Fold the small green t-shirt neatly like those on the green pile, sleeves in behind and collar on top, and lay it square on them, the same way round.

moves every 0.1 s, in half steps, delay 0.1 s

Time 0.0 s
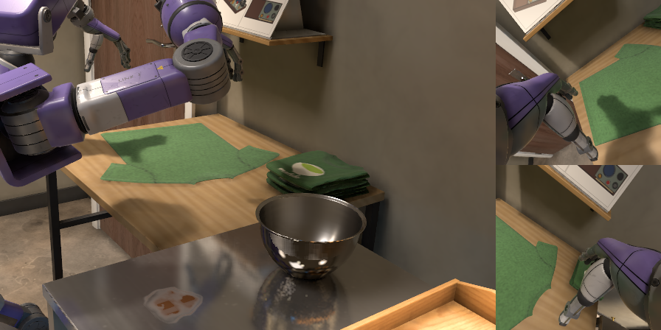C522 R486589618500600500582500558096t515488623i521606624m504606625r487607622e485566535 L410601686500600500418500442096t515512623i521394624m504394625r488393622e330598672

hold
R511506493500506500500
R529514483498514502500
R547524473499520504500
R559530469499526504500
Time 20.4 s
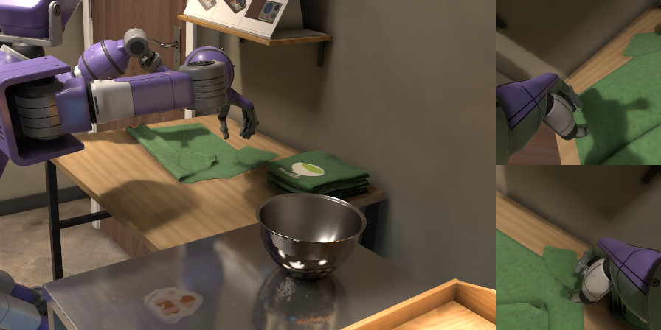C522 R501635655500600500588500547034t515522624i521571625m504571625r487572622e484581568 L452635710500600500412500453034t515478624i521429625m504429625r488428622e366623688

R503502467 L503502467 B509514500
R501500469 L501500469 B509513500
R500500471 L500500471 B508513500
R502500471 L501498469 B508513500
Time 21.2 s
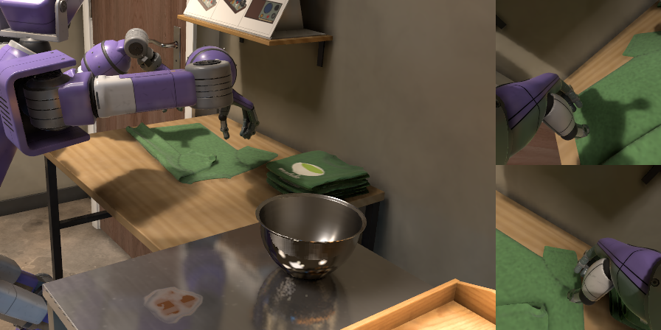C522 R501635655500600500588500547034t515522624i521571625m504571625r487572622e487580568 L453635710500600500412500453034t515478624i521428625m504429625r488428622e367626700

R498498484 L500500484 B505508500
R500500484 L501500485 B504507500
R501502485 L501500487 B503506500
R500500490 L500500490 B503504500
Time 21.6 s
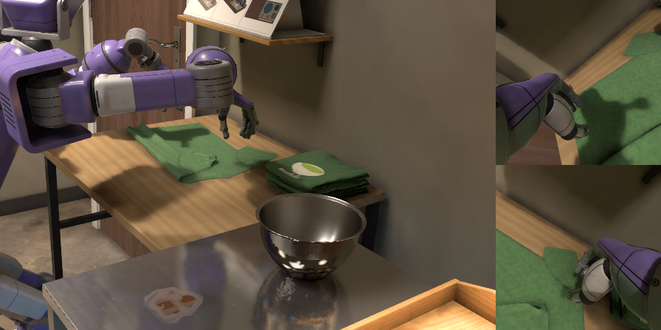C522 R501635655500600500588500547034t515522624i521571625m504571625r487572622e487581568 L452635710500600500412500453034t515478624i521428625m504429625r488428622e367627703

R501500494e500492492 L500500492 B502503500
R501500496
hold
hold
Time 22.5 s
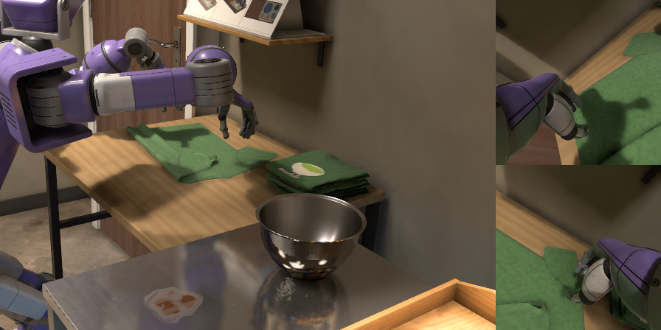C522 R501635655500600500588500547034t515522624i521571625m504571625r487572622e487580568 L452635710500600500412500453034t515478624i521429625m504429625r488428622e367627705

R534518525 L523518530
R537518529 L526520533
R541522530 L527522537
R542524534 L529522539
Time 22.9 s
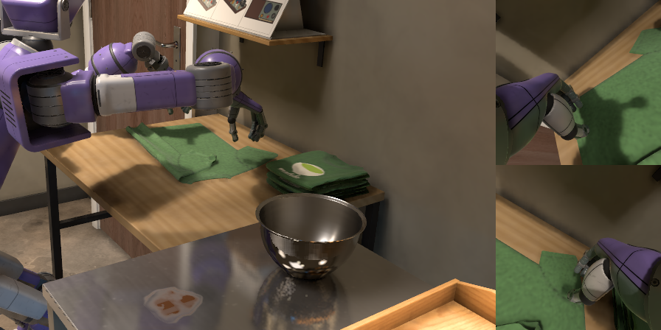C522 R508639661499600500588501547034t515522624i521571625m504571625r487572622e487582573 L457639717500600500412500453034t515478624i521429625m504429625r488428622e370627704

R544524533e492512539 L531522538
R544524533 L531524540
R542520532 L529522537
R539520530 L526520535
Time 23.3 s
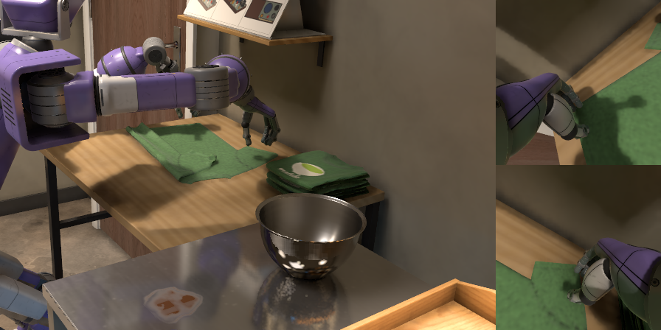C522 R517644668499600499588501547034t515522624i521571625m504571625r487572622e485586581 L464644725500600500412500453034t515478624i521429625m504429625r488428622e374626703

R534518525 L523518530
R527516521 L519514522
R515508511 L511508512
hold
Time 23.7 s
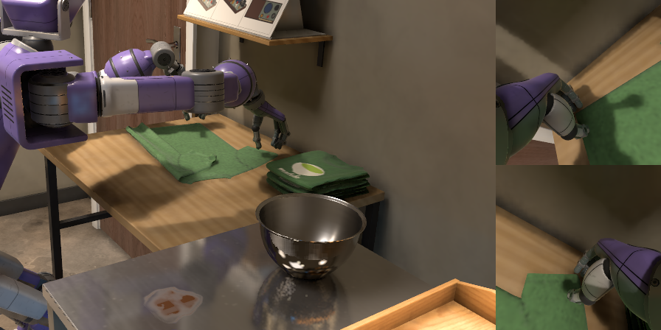C522 R524648673499600500588501547034t515522624i521571625m504571625r487572622e483590588 L469648731500600500412500453034t515478624i521429625m504429625r488428622e379625702

hold
hold
R500508500 L500506502
R500514500 L500514502
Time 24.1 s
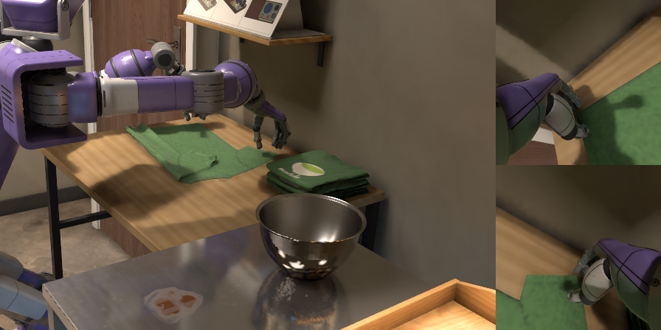C522 R524648673500600500588500547034t515522624i521571625m504571625r487572622e482590589 L469648731500600500412500453034t515478624i521429625m504429625r488428622e379625702

R500520498 L500520500
R500520498 L500520500
R498518498 L500518500
R498514498 L502516500
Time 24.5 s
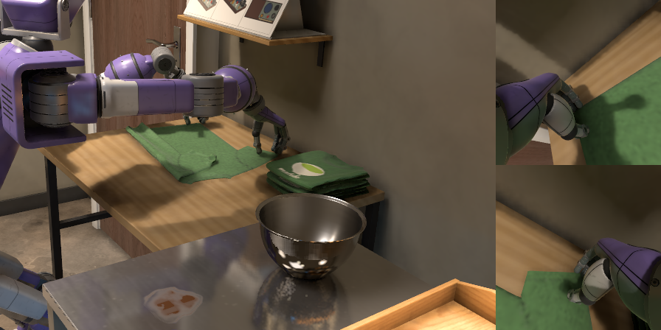C522 R524652673500600500588500547034t515522624i521571625m504571625r487572622e482592589 L469652731500600500412500453034t515478624i521429625m504429625r488428622e379627702

R500510500
L500504500
hold
hold
R498502498t500503500i500497500m500497500r500496500 L498502498t500497500i500502500m500502500r500504499
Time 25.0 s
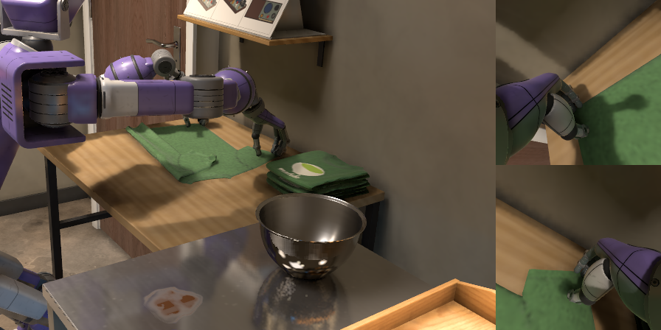C522 R524653673500600500588500547034t515522624i521571625m504571625r487572622e482593589 L469653731500600500412500453034t515478624i521429625m504429625r488428622e379627701

R495502497t500505500i500495500m500495500r500494500 L496502499t500495500i500504500m500505500r500506499
R495504497i500495500 L496502499
R495504497t500505500i500495500m500495500r500494500 L495502497t500495500i500504500m500505500r500505500
R495502497t500505500i500495500m500495500r500494500 L495502497t500496500i500504500m500505500r500504500
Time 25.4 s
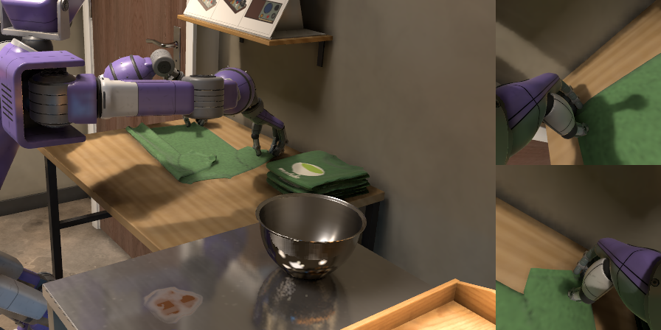C522 R523653672500600500588500547027t515526624i521567625m504567625r487567622e483593588 L468653731500600500412500453027t515474624i521432625m504433625r488433621e378628701

R495502497i500495500m500495500r500494500 L496502499t500496500i500504500m500505500r500504500
R495504497t500504500i500494500m500495500r500494500 L496502499t500496500i500504500m500505500r500504500
R495504497t500505500i500494500m500495500r500494500 L495502497t500496500i500504500m500505500r500504500
R495504497t500505500i500494500m500495500r500494500e502492498 L495502497t500496500i500504500m500505500r500504500
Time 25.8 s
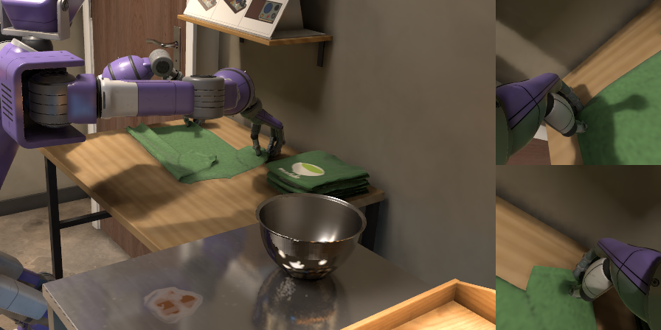C522 R522653672500600500588500547016t515530625i521561626m504561625r487560622e483593587 L467653730500600500412500453017t515470624i521436625m504438625r488438621e377628702

R495504497t500505500i500494500m500495500r500494500 L496502499t500496500i500504500m500505500r500504500
R495504497t500505500i500494500m500495500r500494499 L496502499t500496500i500504500m500505500r500504500
Rt500505500i500494500m500495500r500494499 L496502499t500496500i500505500m500505500r500504500
R498504498t499506500i500493499m500495500r500495500 Lt500496500i500505500m500505500r500504500
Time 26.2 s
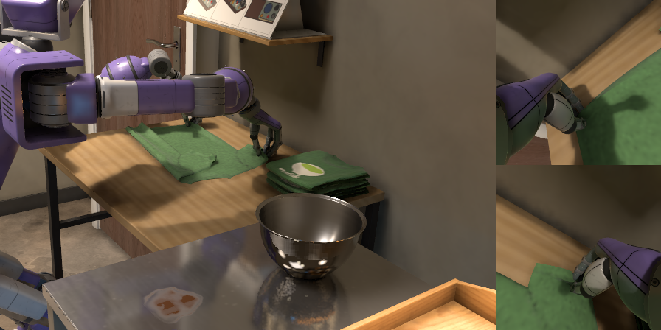C522 R521653671500600500588500547005t515536625i521555626m504555625r487552622e483591587 L466653730500600500412500453008t515465624i521441625m504444625r488443621e376629702

Rt499506499i500493498m500495500 Lt500495500i500505500m500505500r500504500
Rt500508499m500495500 Lt500495500i500506500m500505500r500504500
Rt500506499i500496499m500499500 Lt500494500i500506500m500506500r500505500
Rt501511496i499492497m500498498 Li500507499r500505500
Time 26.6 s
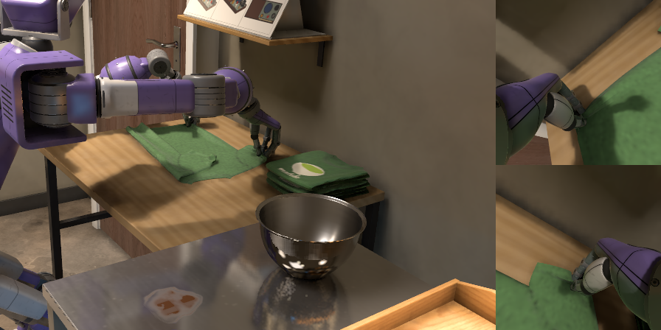C522 R521653671500600500588500547000t515538625i521551626m504550626r487548622e483591586 L466653729500600500412500453001t515463625i521445626m504448626r488447621e375629702

Rt501518493i498488495m500496497 Lt500492498i500505498m500503498r500504500
Rt502522491i498486494m500495497 Lt501484495i499509497m500505497
Lt502477492i499512495m501507496
Lt502475491i499513495m501508496
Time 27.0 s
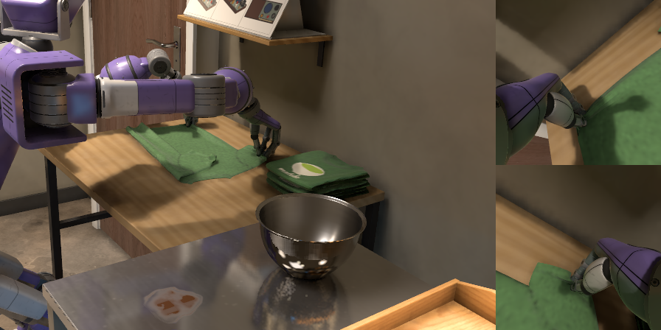C522 R521653671500600500588500547000t515538625i520550625m504549625r487547622e483591586 L466653729500600500412500453000t515464626i521448626m504450626r488452622e375629702

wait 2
Rt502522492
hold
R502502500
R500494500500500498500 L500502500
R500482500502500498500 L500498500502500498500
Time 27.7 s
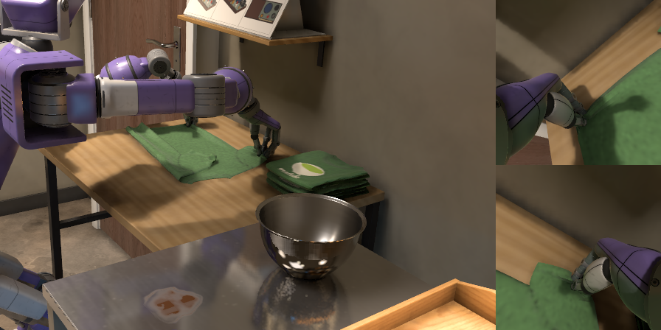C522 R521653671500600500588500547000t515539625i520551626m504550625r487547622e483591586 L466653729500600500412500453000t516463626i522448626m504449627r488453621e375629702

R498472498502500498500 L500494498503500495500
R493464495502500498500 L497488497503500495500
R489460494503500495500 L495486497503500495500
R484458491503500495500 L495486497503500493500
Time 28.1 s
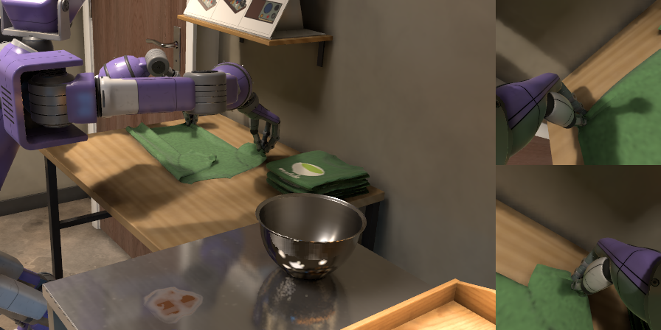C522 R520648671502600501588498547000t515539625i520552626m504550625r487547622e484589584 L466652729503600502412503453000t516462626i522448626m504449627r488453621e374629702

R479458488501500496500 L493486497503500493500
R475458487501500496500 L491486496505500493500
R470462484503500495500e505472474 L489486496505500493500
R465462481 L489486494503500493500
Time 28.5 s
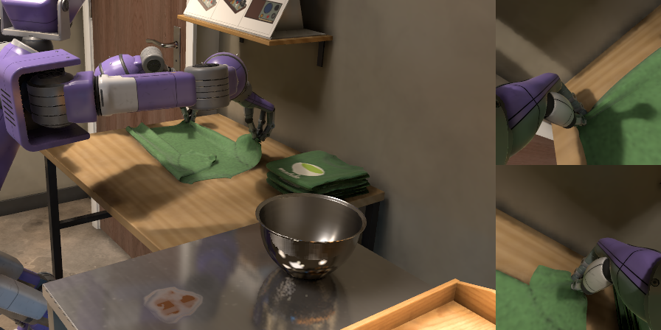C522 R516639669505600503588494547000t515539625i520552626m504550625r487547622e485584580 L464649729507600504412509453000t516462626i522448626m504449627r488453621e371630702

R463468480502500498500 L489488494503500493500
R459472480501500496500 L488490492505500493500
R456474477501500496500 L486492493505500493500
R454478475501500496500 L484494491503500493500
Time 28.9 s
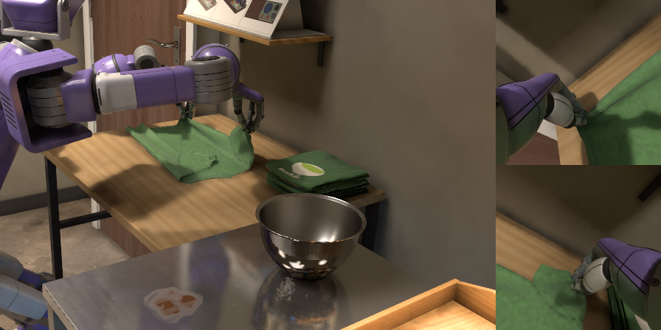C522 R508632664509599505588490547000t515539625i520552626m504550625r487547622e486580575 L462646727513599507413515454000t516462626i522448626m504449627r488453621e366631703

R456486475501500496500e500484480 L486496493503500493500
R458490479502500498500e500486484 L488496492503500495500
R465494481502500498500e500490490 L489498494501500496500
R475496487 L491500496502500498500
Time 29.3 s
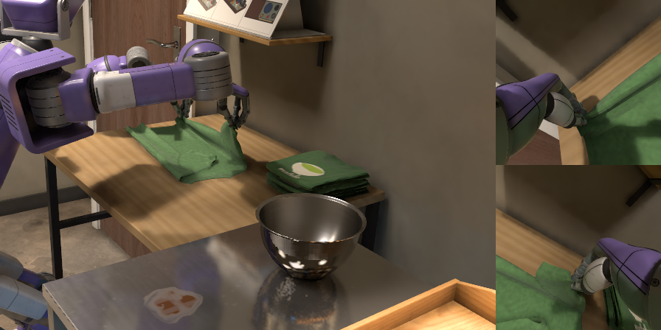C522 R499628659512599506587486547000t515539625i520552626m504550625r487547622e486577570 L459645726517598509413520454000t516462626i522448626m504449627r488453621e361632702

R484498493
hold
hold
L500498500
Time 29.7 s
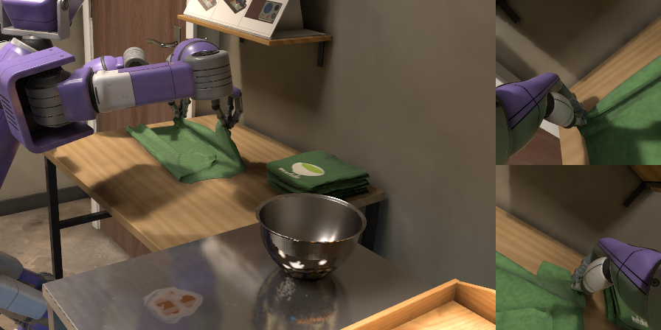C522 R495628657513599507587485546000t515539625i520552626m504550625r487547622e486576569 L458645725519598510414521454000t515462626i522448626m504449627r488453621e359633702

hold
L500500500500500498500
hold
R497500497 L498500500
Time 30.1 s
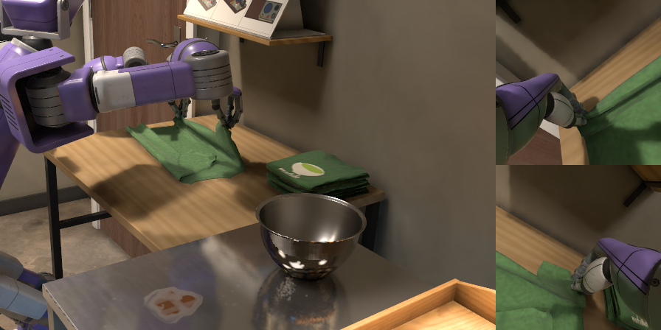C522 R495627657513599507587486547000t515539625i520552626m504550625r487547622e486576569 L458645725519598510414521454000t515462626i522448626m504449627r488453621e359633702

R484502491502500498500 L495498497502500498500
R470502484 L490500494503500495500
R458504477501500496500 L486502493503500495500
R454508475503500495500 L484502493503500495500
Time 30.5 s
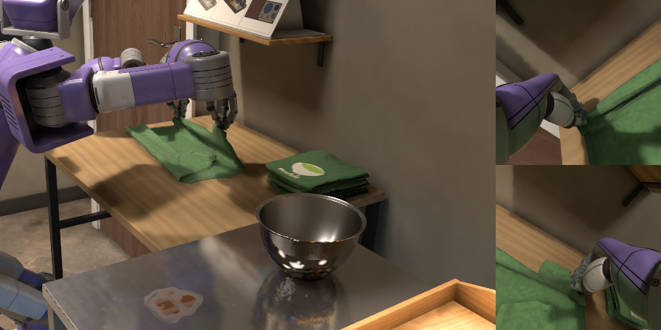C522 R491628655514599508587484546000t515539625i520552626m504550625r487547622e487576568 L457644724521597511414524454000t515462626i522448626m504449627r488453621e357633702

R451514474503500495500e500498498 L484504493505500493500
R454518475501500496500 L486506493505500493500e469504499
R456522479501500496500 L486508493503500493500
R461526480501500496500 L488508492503500493500
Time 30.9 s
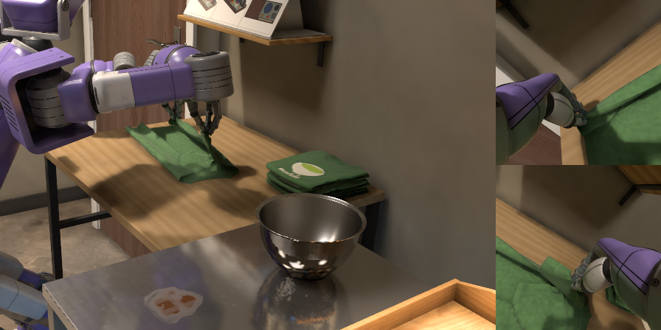C522 R481631650518598510586479546000t515539625i520552626m504550625r487547622e487576568 L454645723526596514416530455000t515462626i522448626m504449627r488453621e352635701

R463532480501500496500 L488508492505500493500
R467534483501500496500 L489510494505500493500
R472536486503500495500 L490512494503500493500
R477536487 L493510495503500493500
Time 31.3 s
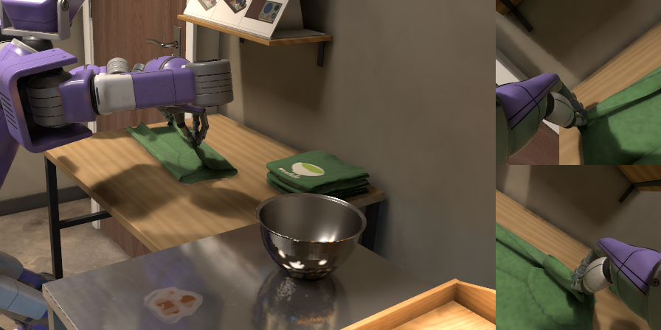C522 R474636646521597511586476546000t515539625i520552626m504550625r487547622e487580570 L452647722530594516417535456000t515462626i522448626m504449627r488453621e346636700

R481536490502500498500 L493510497503500493500
R486536493501500496500e498522517 L494510499503500495500
R491532496e497516515 L496510499503500495500
R493526497502500498500e498514511 L498510498
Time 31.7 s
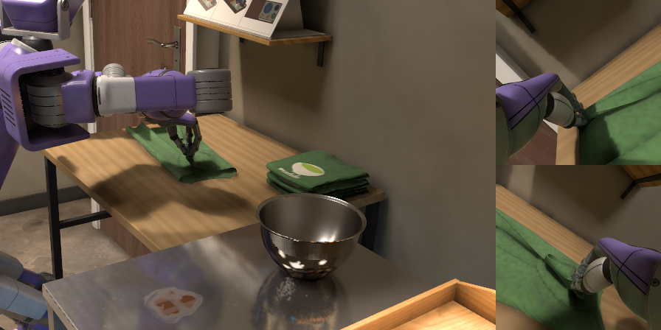C522 R470645644524596513585473545000t515539625i520552626m504550625r487547622e487585573 L450649721535592519419540457000t515462626i522448626m504449627r488453621e342638698

R498522498e499512506 L500508498501500496500
R500518498502500498500 L500506500
hold
L500500500502500500500
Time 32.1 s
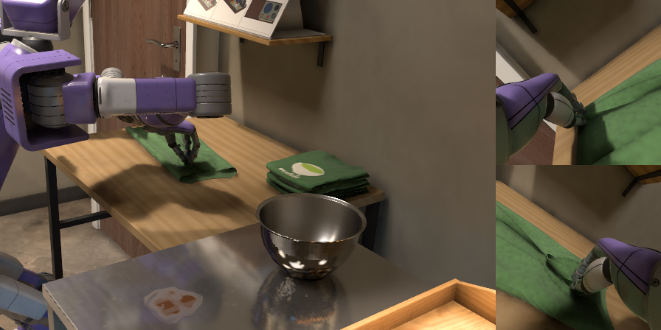C522 R469649644526596514584471545000t515539625i520552626m504550625r487547622e487588575 L450651721537591519420542457000t515462626i522448626m504449627r488453621e341639697

L500500500
hold
hold
R498500500 L498500498498500502500
L495500497
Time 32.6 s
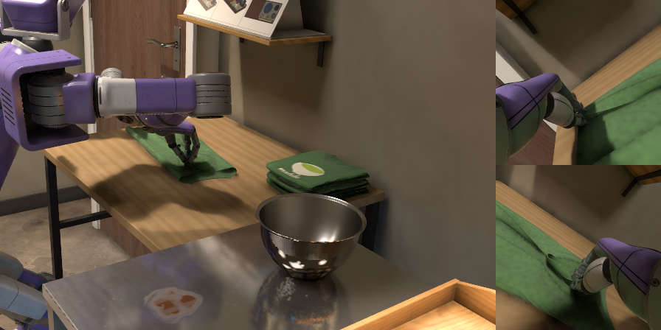C522 R469649644526596514584471545000t515539625i520552626m504550625r487547622e487588575 L450651721537591520420542458000t515462626i522448626m504449627r488453621e340639696

L495500497498500502500
hold
hold
hold
R500500498497500507500t502521492 L500498500494500510500i498513495
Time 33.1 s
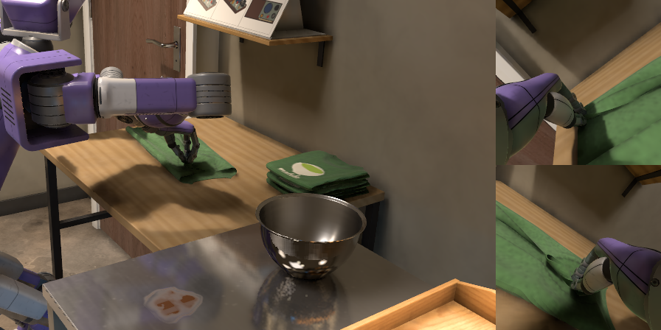C522 R469649644526596514584471545000t515539625i520552626m504550625r487547622e487588575 L449650720536591519419541457000t515462626i522448626m504449627r488453621e340639697

R497498497492500512500t502513495i500493497m501501499r500505500 L498496500490500521500t501484494i498506497m500503497r499495501
R495498497491500514500t501497499i501509501m500512501r499514501 L498496500487500525500t500501498i499491501m500490499r499485501
R496498499491500516500t500485500i500518500m500519501r500522500 L498496498485500526500t500514499i499484500m500482499r500481501
R495498497493500516500t500481500i500519500m500516500r500517500 L498496498487500525500t500517499i499481500m501484499r500481500
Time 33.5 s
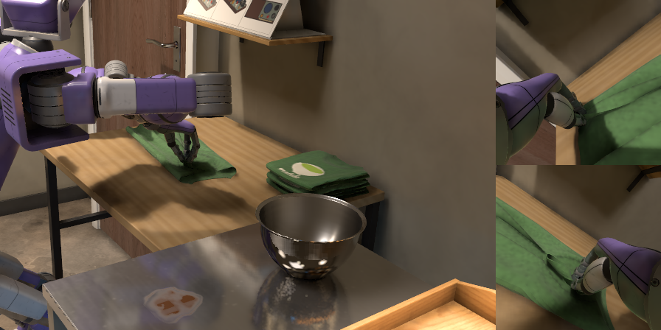C522 R468649643519598510586479546000t515540625i521553626m504552625r487552622e487588573 L448650720525596513415528455000t515461625i521446626m503447626r487448622e345636700

R495496497493500516500t500484500i500514499m500512500r501509499 L498494498487500525500t500516500i500486499m501487500r501488499
R495496497491500514500t500493499i500506499r501505499 L498494498487500525500t500507500i500494499
R496498499491500514500i500501499 L498496498487500523500t500502500m500497500
R496498499493500516500r500503500 L498498498487500523500r500499500
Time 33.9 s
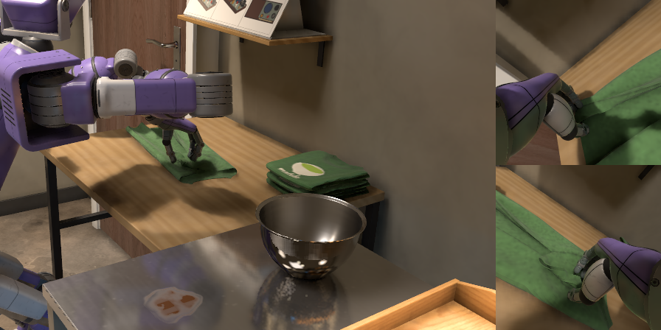C522 R467649642508600504588491547034t515522624i521572626m504570625r487569622e487586571 L447649720506600504412507453035t515478624i521428626m504429625r488429622e353632703

R495498497493500516500e500490492 L498496498485500526500
R495498497491500514500 L498496498487500525500
R495498497491500514500 L498496498489500523500
R491498496494500511500 L493498495491500516500
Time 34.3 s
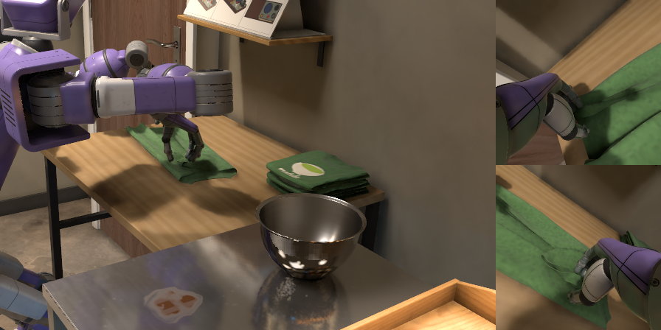C522 R465648642497600498588504547035t515522624i521571625m504571625r488572622e487585570 L446649719488599494413487453035t515478624i521428625m504428625r488428622e362628705

R488498492 L490500494496500509500
R484498491498500502500 L489500494499500504500
R484500493498500502500 L489500494499500504500
R486500493499500504500 L487502495497500505500
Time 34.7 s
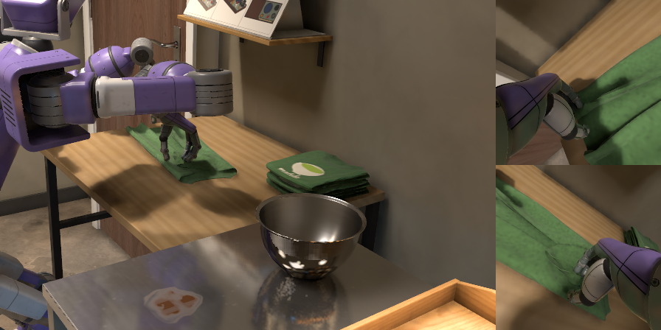C522 R462648640491599495588510547035t515522624i521571625m504571625r488572622e488585569 L444649718480597489414477454035t515478624i521428625m504428625r488428622e365627706

R486500491499500504500 L489502494497500505500
R486500491498500502500 L489500494
R486500493498500502500 L489500494498500502500
R491500496498500502500 L493500495498500502500
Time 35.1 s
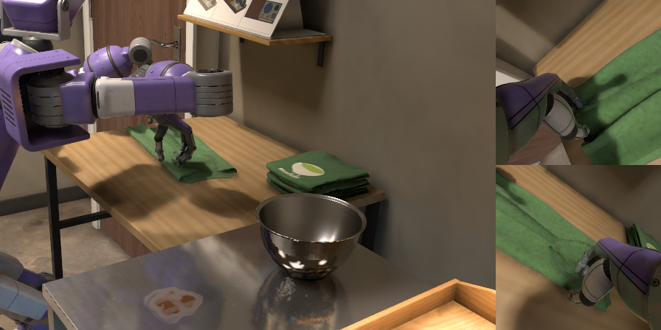C522 R459648638489599494588513547035t515522624i521571625m504571625r488572622e488585569 L441649716477597488415474455035t515478624i521428625m504428625r488428622e364626706

hold
hold
hold
hold
hold
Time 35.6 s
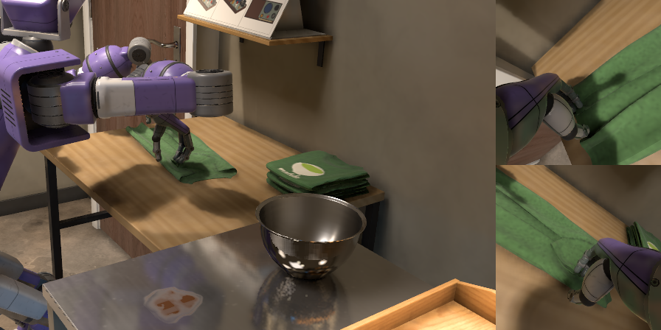C522 R458648638488599494587514547035t515522624i521571625m504571625r488572622e488585569 L440649716476596487415473455035t515478624i521428625m504428625r488428622e363626706

hold
R493496497502500498500 L498498498t500504500i500496500m500496500r500496500
R489490494 L498494498t500509500i500491500m500491500r500490500
R491488496501500496500 L498494498t500509500i500491500m500491500
R495488497501498496500 L497494497
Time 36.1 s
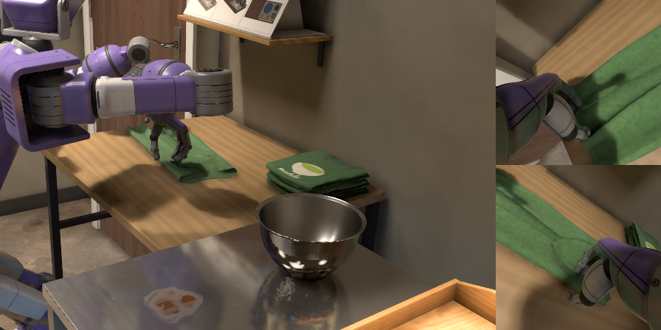C522 R457646637489599494588512547035t515522624i521571625m504571625r488572622e487585570 L440648715476596487415473455046t515483625i521423626m504423625r488422622e363626706

R500484498503490495500e498482492 L495496497501500496500
R506480499505484495500 L493498497504500491500
R513476501505478495500 L491498498506500489500
R518476500503476495500 L491500498506500489500
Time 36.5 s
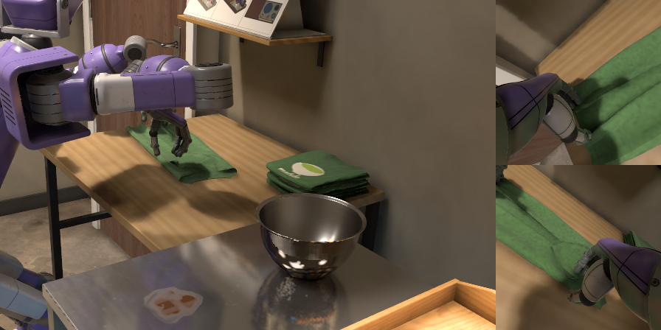C522 R457643637493600496584508554035t515522624i521571625m504571625r488572622e487582568 L439647715480597489414477454054t515487624i521419625m504419625r488419622e361626706

R525472501505478495500 L494498499506500489500
R527476502505478495500 L494500499506500490500
R527482502505478493500 L496504499508500488500
R527488502505476495500 L500508500509500484500
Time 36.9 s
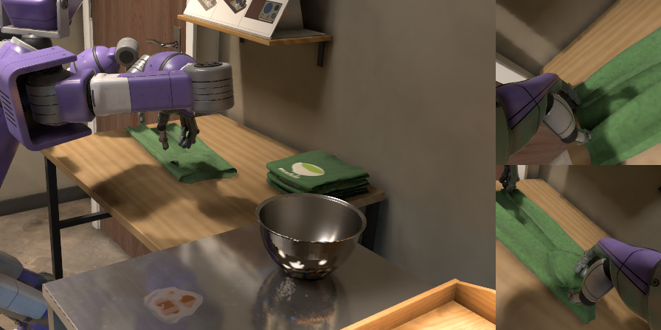C522 R463638637498600498573503568035t515522624i521571625m504571625r488572622e488580559 L438647715488599494412486454054t515487624i521419625m504419625r488419622e355627705

R529494500502472498500 L498512500509500484500
R531498501500468500500 L498514498507500484500
R535500502500466500500 L500514498504500491500
R539502502502464500500 L500514500
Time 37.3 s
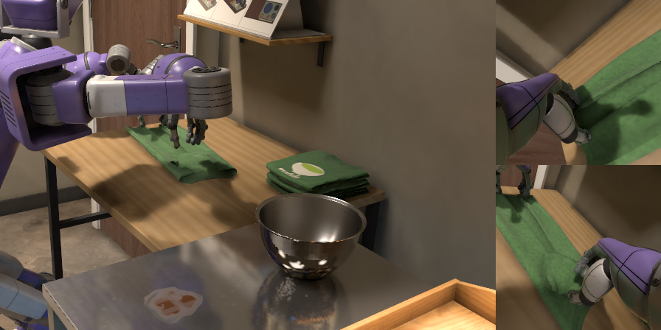C522 R469636638500600499557501582035t515522624i521571625m504571625r488572622e487580550 L438650715499600499412499453054t515487624i521419625m504419625r488418622e348629704

R541502501500464500500 L500512500
R543500501500464500500 L500510500
R542498503500464500500e495496477 Le500502500
R543500501500464500500
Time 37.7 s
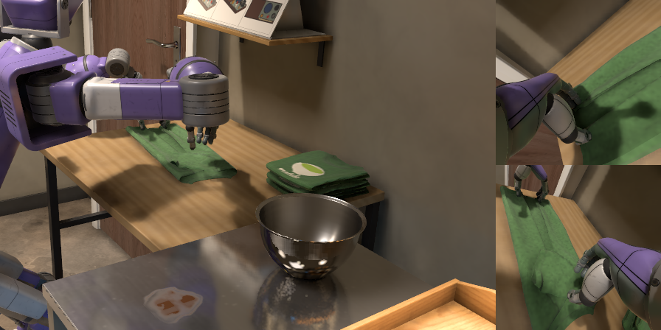C522 R478637638500600499533501594035t515522624i521571625m504571625r488572622e486582542 L438652715500600500412500453054t515487624i521419625m504419625r488418622e346630703

R541500501502464500500 L500496500
R537500502502464500500 L500490500
R533500501500464500500 L500484498
R529500502500464500500 L500478498
